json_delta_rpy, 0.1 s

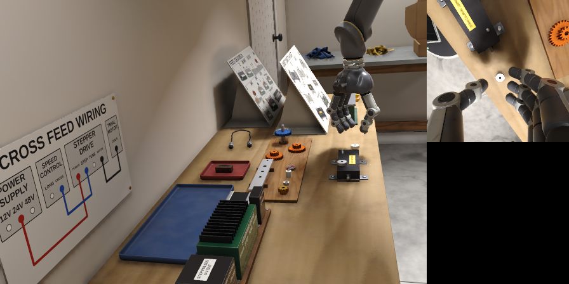R 515 -268 87, 0 0 -100, 99 -15 0, 38, tips 0 -32 176, 30 29 178, 0 29 178, -30 29 178. Base. Camera -36 990 520, 64 -70 -32, -76 -64 -11

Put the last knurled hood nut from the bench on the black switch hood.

{"arm": {"position": {"x": 1.1, "y": -4.0, "z": -5.4}, "rotation": {"roll": 0.4, "pitch": -0.3, "yaw": 4.9}}}
